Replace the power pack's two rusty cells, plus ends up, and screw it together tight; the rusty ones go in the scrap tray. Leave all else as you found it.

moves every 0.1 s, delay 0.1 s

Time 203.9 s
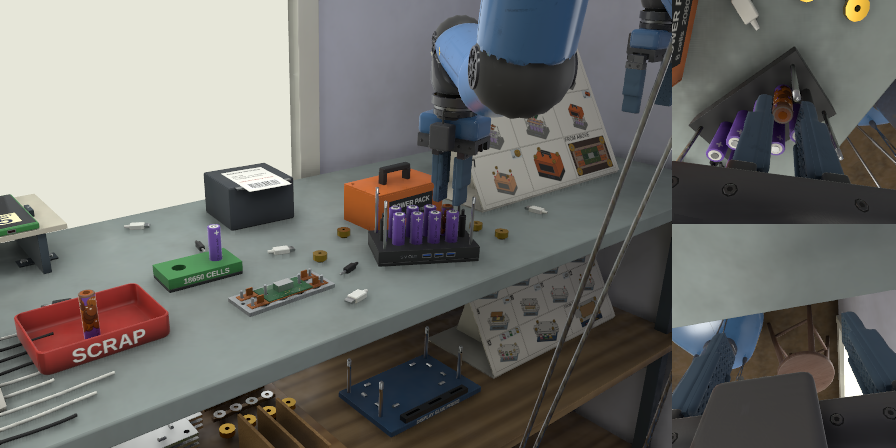C521 R635561546500600500579500561094e631527470 L543587496500600500580500440022e545525415

hold
L501501500
L502504500
L501506500
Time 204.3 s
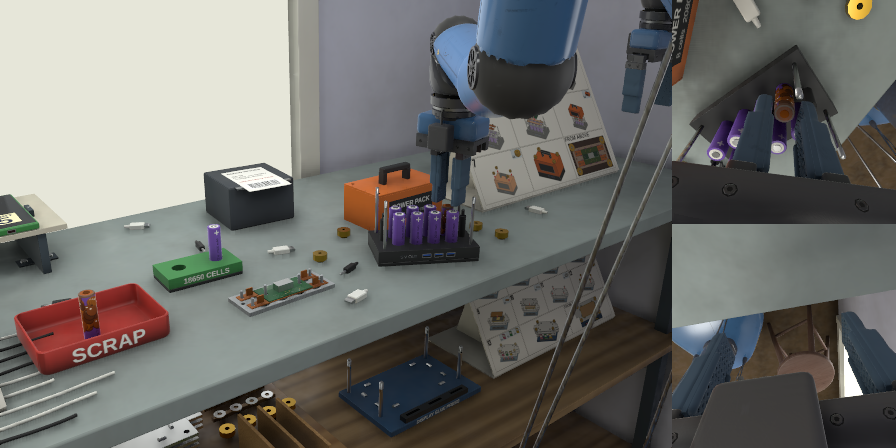C521 R635561546500600500579500561094e631527470 L543587495500600500580500440022e545525415

L500507500
L500506500
L500504500
hold
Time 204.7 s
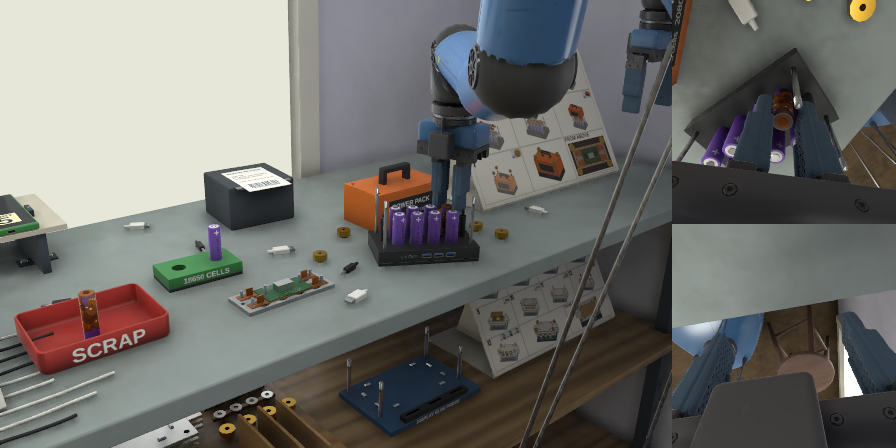C521 R635561546500600500579500561094e631527470 L543590495500600500580500440022e545525416

hold
hold
L500500499500500500490
hold
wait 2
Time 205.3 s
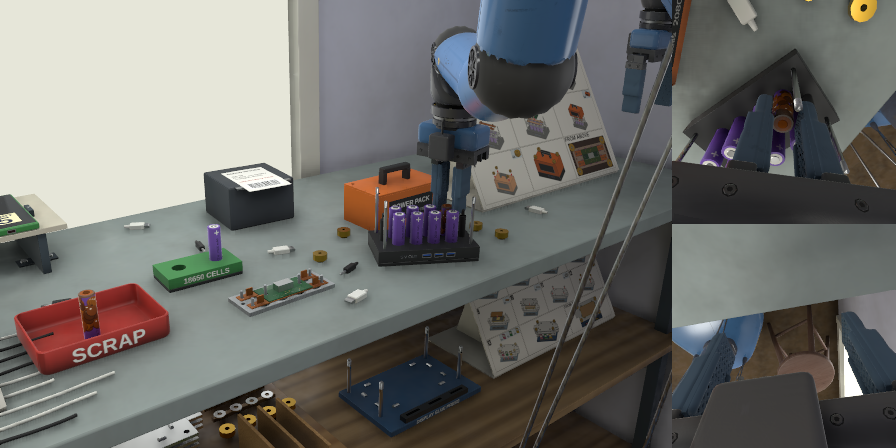C521 R635561546500600500579500561094e631527470 L543590495500600500580500440020e545525416

hold
hold
L500496500
L500491500
L500486500
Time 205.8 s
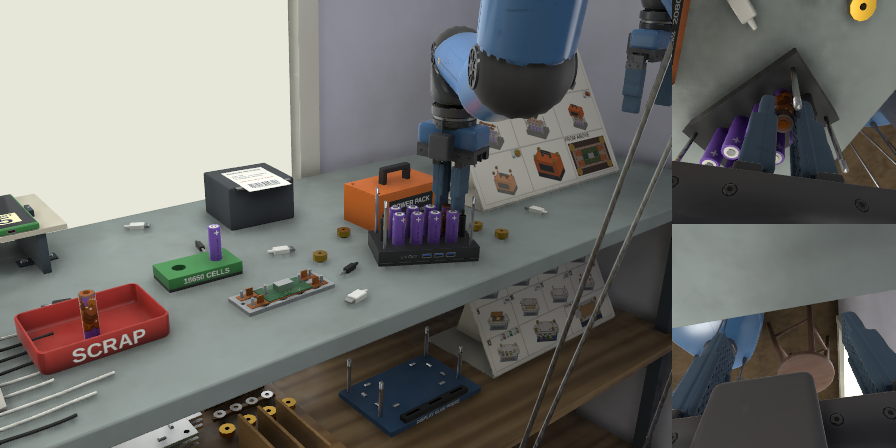C521 R635561546500600500579500561094e631527470 L543589495500600500580500440017e545525415

L500482500
L500476500
L500469500
L500470500
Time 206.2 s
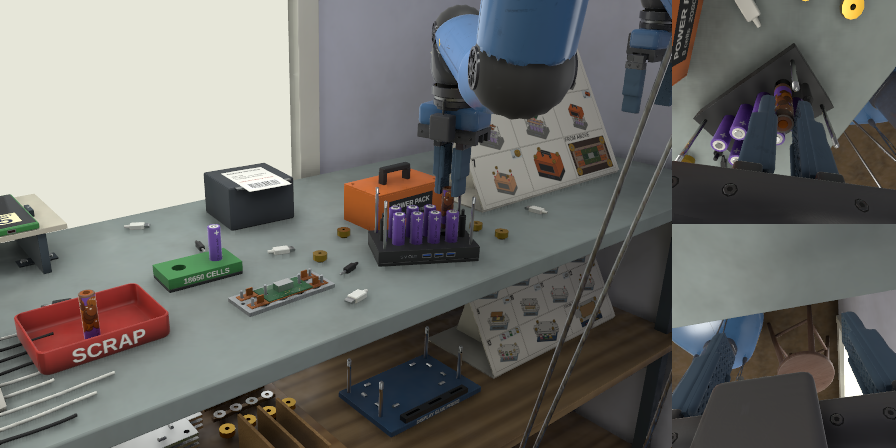C521 R635561546500600500579500561094e631527470 L543580495500600500580500440017e545525415

L500476500499500500500
L500485500
L500494500
hold
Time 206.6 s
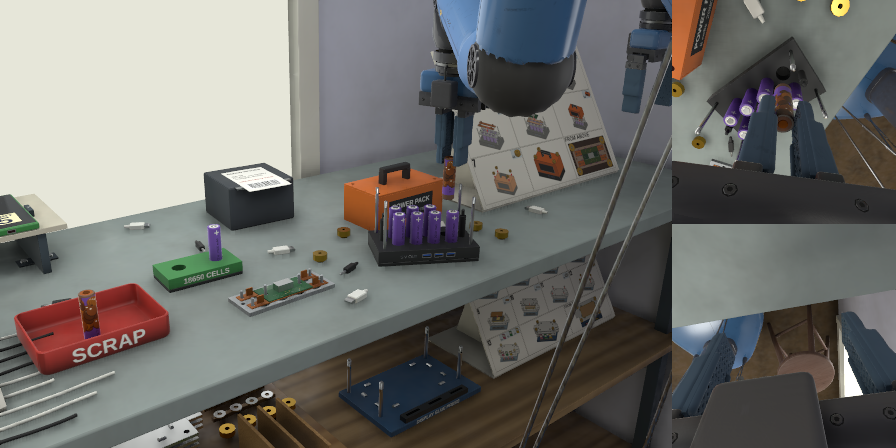C521 R635561546500600500579500561094e631527470 L543571495500600500580500440017e545525417

hold
L499490500
L497482498
L486484491500499500500
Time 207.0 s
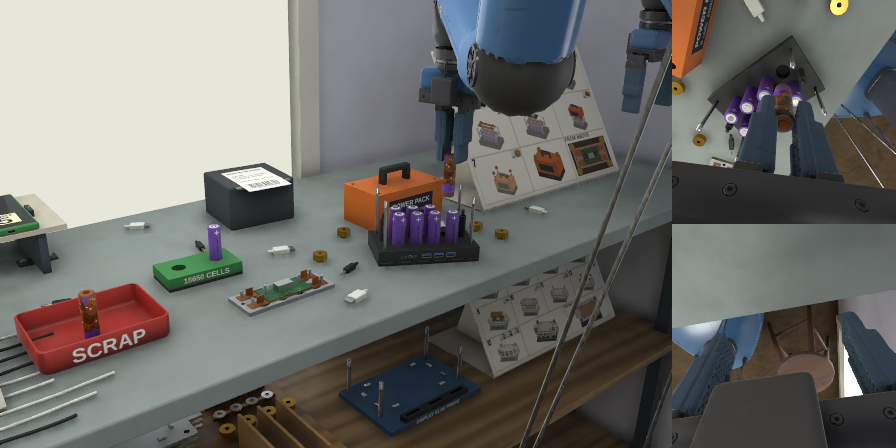C521 R635561546500600500579500561094e631527470 L542568495500600500580500440017e544525417

L474491484500498500500
L462496477500496500500
L454499472500495500500
L452500470499496500500
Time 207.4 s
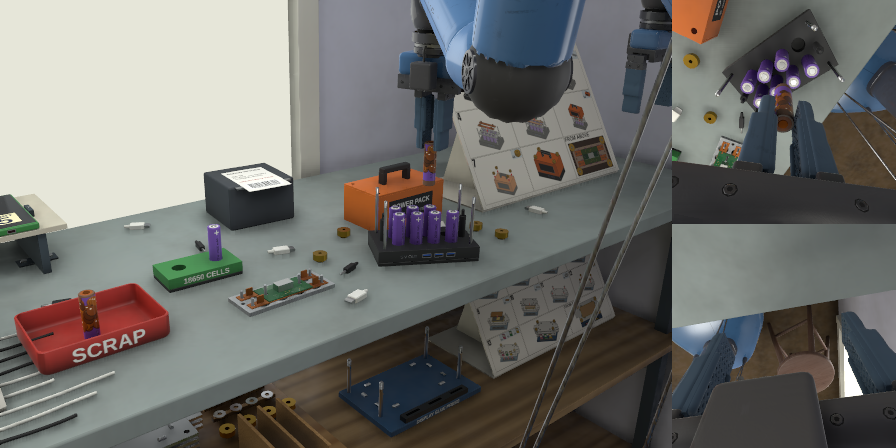C521 R635561547500600500579500561094e631527470 L529564487500600500582500443017e542526410

L452500470499496501500
L453502471500495501500
L453505471500495501500
L452506471499496501500
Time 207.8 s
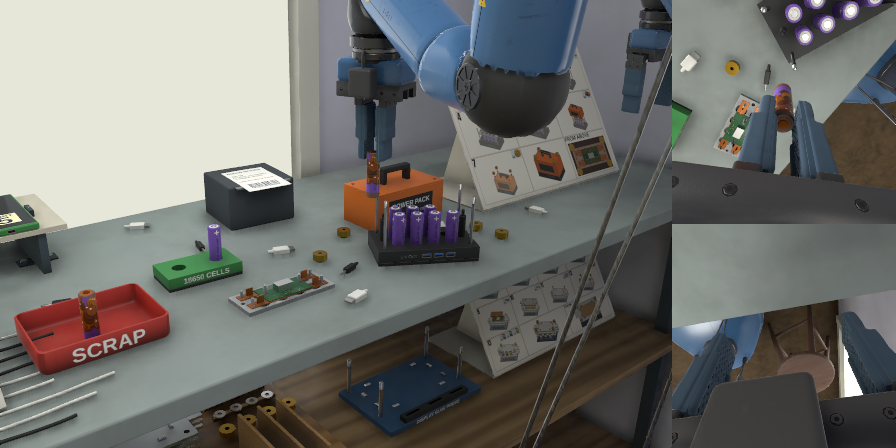C521 R635561546500600500579500561094e631527470 L508565474501600500586500449017e540527403

L452507471499496501500
L452508472500496501500
L452508471500496500500
L452507471500495500500
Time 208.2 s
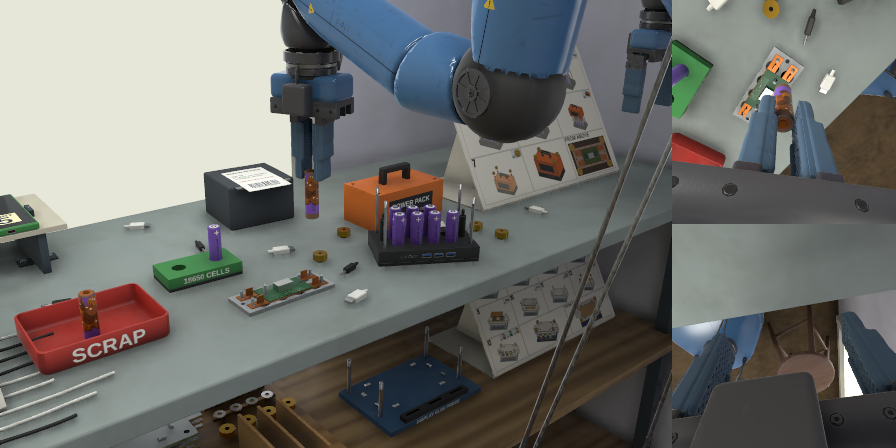C521 R635561546500600500579500561094e631527470 L487568460501600500589499455017e537527401

L452507471500495501500
L452507471499496501500
L451507472499496501500
L451507472500495501500
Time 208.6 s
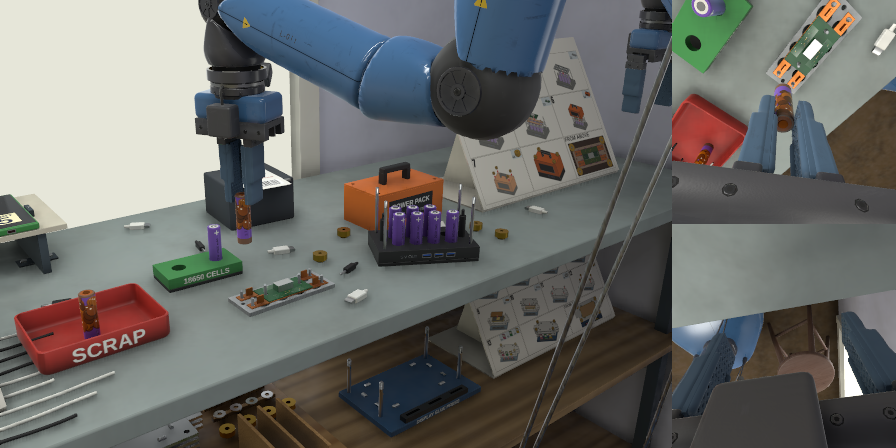C521 R635561546500600500579500561094e631527470 L466572447501600500592499461017e529526403

L452507471500495501500
L453508472500496501500
L457509474500496501500
L469511481
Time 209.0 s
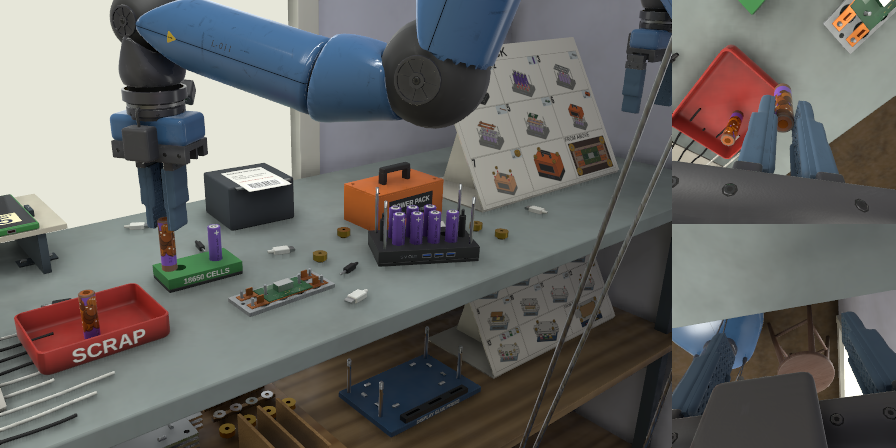C521 R635561546500600500579500561094e631527470 L446575434500600500595500468017e518523403

L483513490499499500500
L492511495
L497507498
hold
